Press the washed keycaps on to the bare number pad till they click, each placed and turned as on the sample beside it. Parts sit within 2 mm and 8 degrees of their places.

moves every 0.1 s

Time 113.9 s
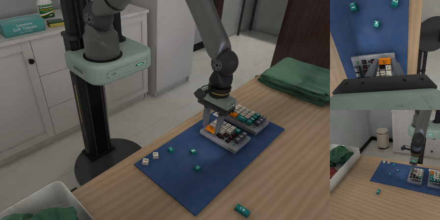C535 R537639426497600497430500571039e496518478

hold
hold
hold
hold
R500500500500500500461
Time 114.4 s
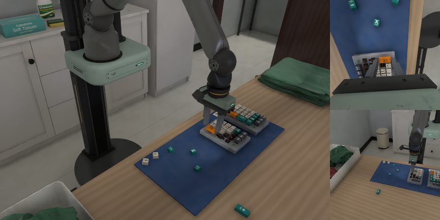C535 R537638426500600500429500571039e494518476

hold
hold
hold
R500501500
R500504500
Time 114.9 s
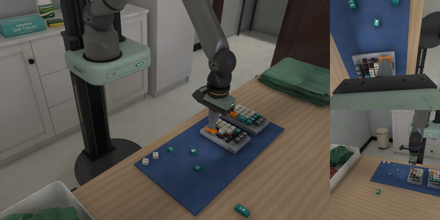C535 R537639426500600500429500571000e494518476

R500509500
R500513500
R500517500
R500517500
hold
hold
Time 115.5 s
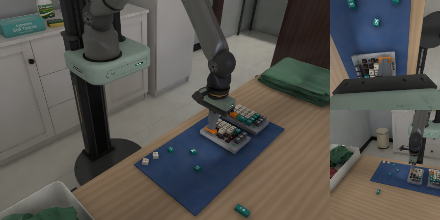C535 R537639426500600500429500571000e494519476

hold
R499505500
R498495499500501500512
R492491491499504501500
R485490481498508503524
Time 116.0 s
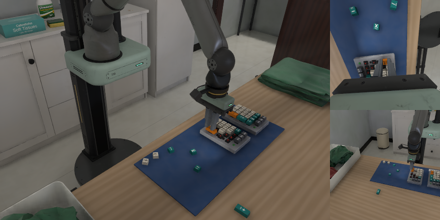C535 R535637424498600499433500574024e493518476

R473495466497514505500
R464499455495518507500
R469508461495515506500
R480517475497510504500
R490513488498505502500
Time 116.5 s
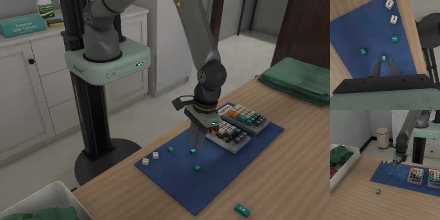C535 R521641406488599494453499588024e495523471

hold
hold
hold
hold
R500508499500501500500
R500516498500502500500
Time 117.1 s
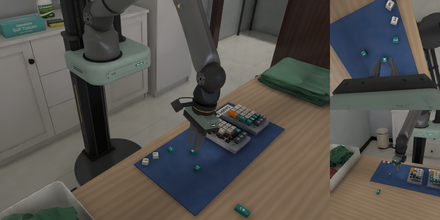C535 R520641405488599493453500589024e496525470

R499516498
R499511499
R499506500
R500502500500500500483
hold
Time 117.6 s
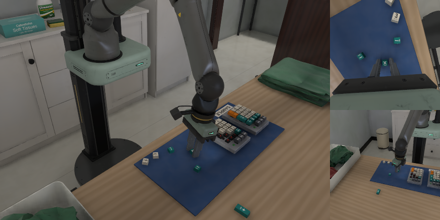C535 R520647405488599494455500589023e497528468

hold
hold
R500499500
R501490501
R503481502500499500500
R507481503501492500500
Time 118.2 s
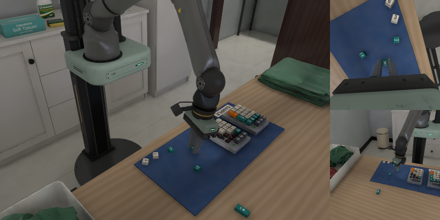C535 R521643405488599494454500589016e496526470

R512486504502482499500
R520486507503467498500
R527484510503455498500
R530489511502450498500
R530496511501449497500
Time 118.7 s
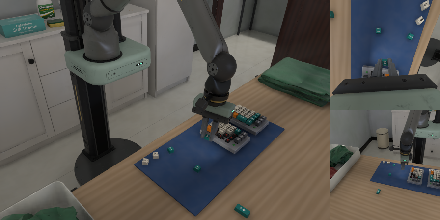C535 R533635410495600492409499541016e492520470

R530500511500448497500
R530501512499449498500
R531501512497449499500
R529502510496451499500e495505489
R523503508497462499500
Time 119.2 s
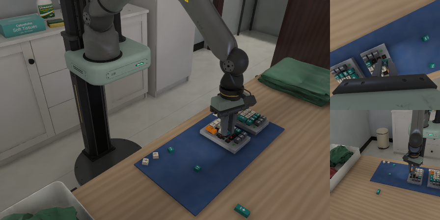C535 R549636416507599490415501447016e488522465

R514504505498476499500
R507503503499488499500
hold
hold
hold
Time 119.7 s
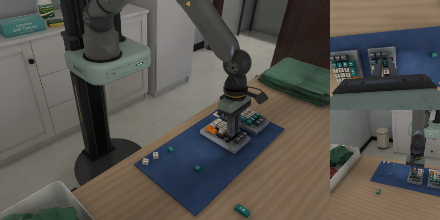C535 R553637417510599490429500429016e488523463

R500505500500500501500
R500509500
R500510500
R499507500
R500504500
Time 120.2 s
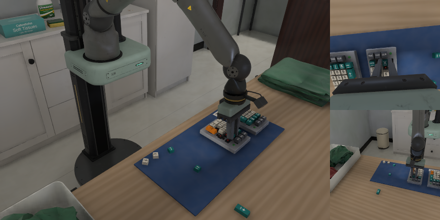C535 R553640417509599490429500429016e489525462

R500501500500500500510
R500500500500500500504
hold
hold
R500499500501500501500
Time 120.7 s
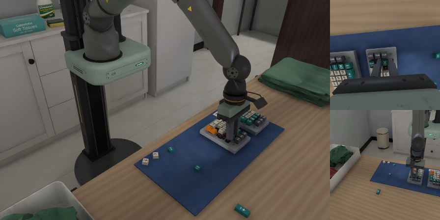C535 R553641417509599490429500429020e489525462

R499495501505500505500
R498492502509500509500
R498494502507500507500
hold
R500499500
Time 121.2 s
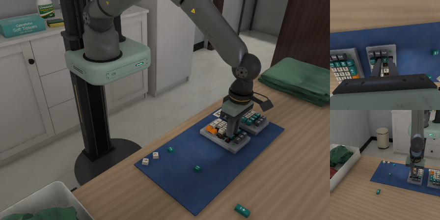C535 R552638418500600500429500429020e490529460

hold
hold
R500500500500500500480
hold
hold
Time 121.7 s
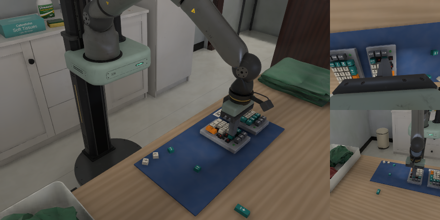C535 R553638418500600500429500429000e490529460

hold
R500503500
R499506500
R500510500
R500514500
R500518500
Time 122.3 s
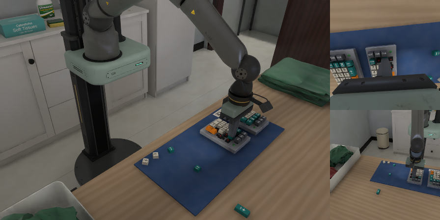C535 R552639418500600499429500429000e491530460

hold
R500517500
hold
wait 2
R500505500
R499495499500499501510
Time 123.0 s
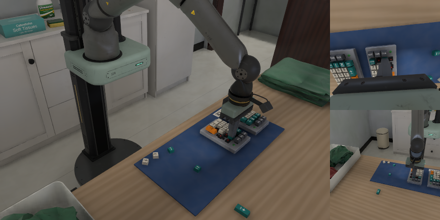C535 R552639418500600500429500429000e491530460

R494491494500499500508
R487490487499499498500
R476494477498497497506
R468495468497496496512
R464497464497496496500
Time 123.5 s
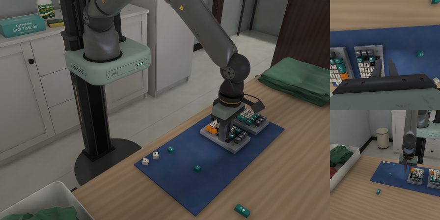C535 R542636408504600497433500426018e483525456

R464499464497496497506
R464507465497496497500
R465515466497496497500
R474514474497497497500
R484508484
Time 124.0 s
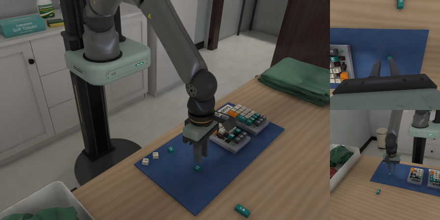C535 R524640390510599492438500421024e470526447

R492504492
hold
hold
hold
R501508499
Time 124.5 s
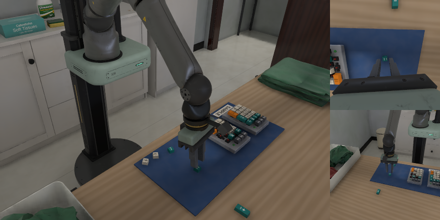C535 R522641388510599492438500421024e469527446

R503515499499500499500
R503516499
R501511499
R501506499
R500502500500500500483
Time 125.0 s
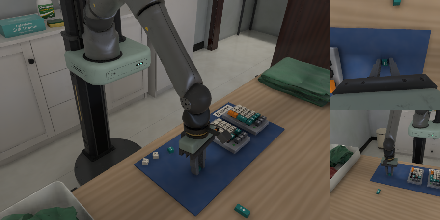C535 R523647387511599491438500421022e471531444

hold
hold
hold
R500498501
R499490501
R499481502500501500500
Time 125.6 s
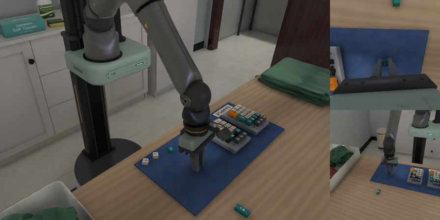C535 R523644388511599491438500421016e470529445

R503481505501507500500
R509487509502516501500
R516493516503529501500
R522495522502540501500
R525491525502545502500
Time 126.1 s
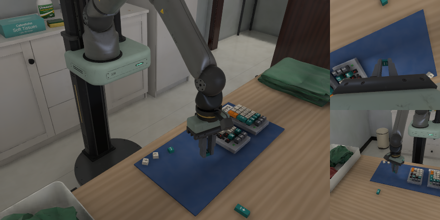C535 R531638396505599490408501462016e479524454

R525486525502546502500
R524490524500546501500e529500528
R524498525499546501500
R525502525498546501500
R524503523497543501500
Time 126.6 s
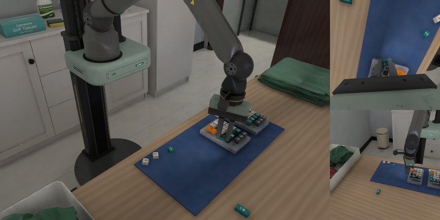C535 R544635410494599490412500547016e496526470

R518504518498533501500
R511505511498522501500
R505503505499511500500
hold
hold
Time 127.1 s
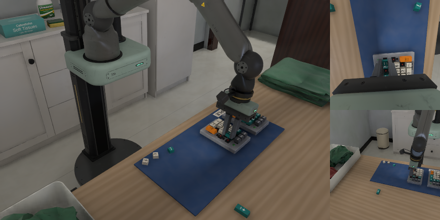C535 R549637414490599490428500570016e503530476

R500505500500501500500
R499510500
R499510499
R500507499
R500505500
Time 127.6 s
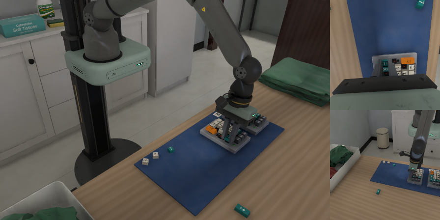C535 R548641414490599490429500570016e504532476

R500502500501500500510
R500500500500500500504
R500500500500500500500
hold
R500499500501500499500
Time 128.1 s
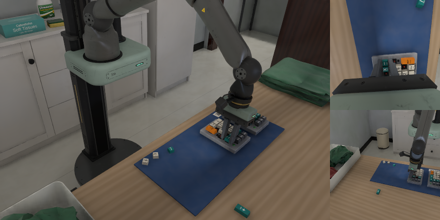C535 R548641414491599491429500570020e504532475

R501495501505500495500
R502491502509500491500
R501493501507500493500
R501497501503500497500
hold
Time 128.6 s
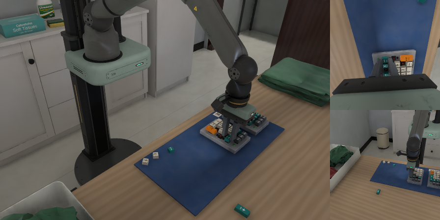C535 R549638415500600500429500570020e499529470

hold
R500500500500500500480
hold
hold
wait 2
R500503500
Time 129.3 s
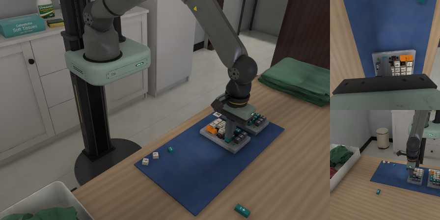C535 R549638415500600500429500570000e499529470

R500507500
R500512500
R500516500
R500517500
hold
hold
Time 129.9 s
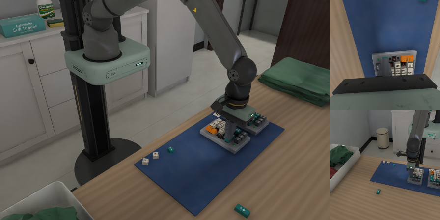C535 R549639415501600500429501570000e499530470

R500505500
R500495499500499500510
R499491491499493499507
R498490480497484497500
R498493463494472495500
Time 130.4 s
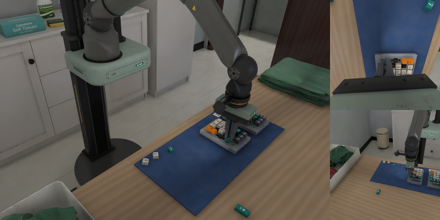C535 R549637410502600498421503561004e497529468

R498494451491461494510
R496500445489457495500
R496505445487456496505
R497506445485456497500
R497503445484457498505
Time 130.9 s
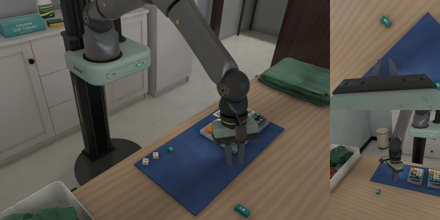C535 R547637381517597484402515484019e486537451

R497502445483458500500
R497502447482460501500
R498507460486469501500
R498510474490480501500
R500508488495490500500
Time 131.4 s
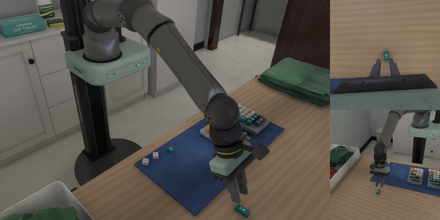C535 R546640357530592474432501427024e477552438

hold
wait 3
R500500500
hold
R501500501
hold
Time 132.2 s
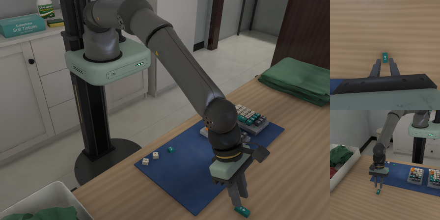C535 R546641356531591474434501425024e477553438

hold
hold
R501502499
R503509496499500500500
R506517493499500501500
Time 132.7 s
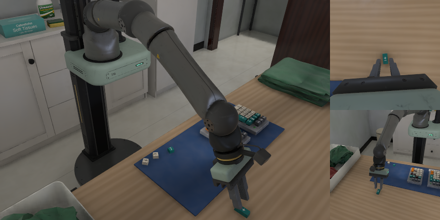C535 R547643355531591473434500425024e477555438

R506518493
R505513496
R502506497
R501502499500500500483
hold
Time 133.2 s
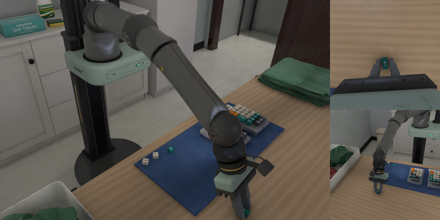C535 R549648353530592473434500425016e480564437

hold
hold
R499499500
R496491503
R494481507
R496474513
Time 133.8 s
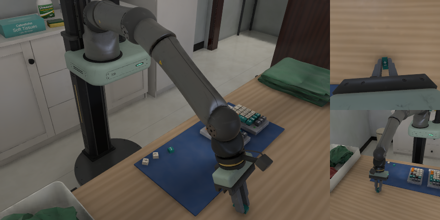C535 R548644355530591473434499425016e478557438

R499475522500500500500
R499483539500501500500
R498492554
R498497560500502500500
R498498561
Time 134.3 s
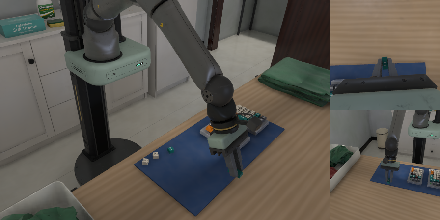C535 R547636378530591471432499426016e478531449

R498493561501501501500
R498489560501502501500
R498494560
R498501558500501501500
R498504544500502500500
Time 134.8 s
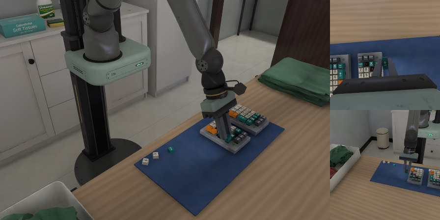C535 R545633411529591471430499428016e483513469

R499503528
R499502513
hold
hold
hold
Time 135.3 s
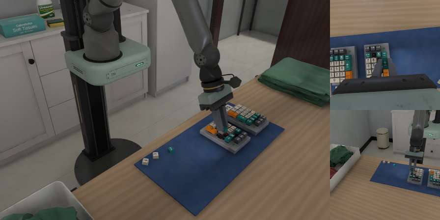C535 R545633419529591471429499429016e485510474

R501506500501500500500
R501511501
R501512501501499500500
R501509501
hold
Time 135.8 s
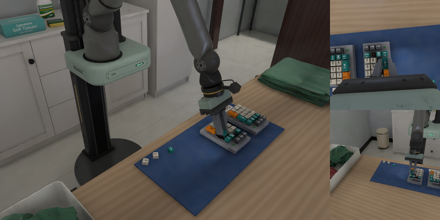C535 R545638419529592472430500429016e486513472

R499501500500500501510
R499500500500500501504
hold
hold
hold
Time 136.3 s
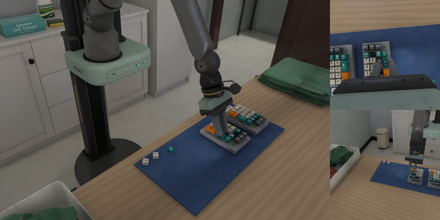C535 R545638419528592472430500428020e486513472

R500496500
R500492500501500501500
R499496500508500508500
R499503501515501515500
R499506501519500519500e506524477
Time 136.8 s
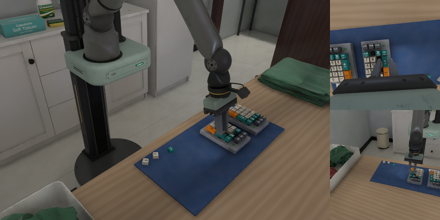C535 R545637419513598487430500429020e486515469

R498504502518500518500e508528477
R498502501511500511500
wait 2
R499500500500500500500
hold
R500500500500500500480
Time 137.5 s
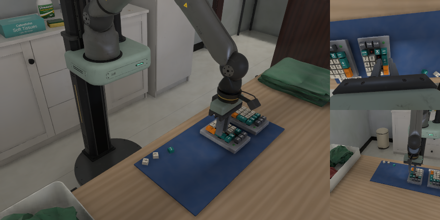C535 R544638420500600500430500429020e488523463

hold
hold
hold
R500502500
R500506500
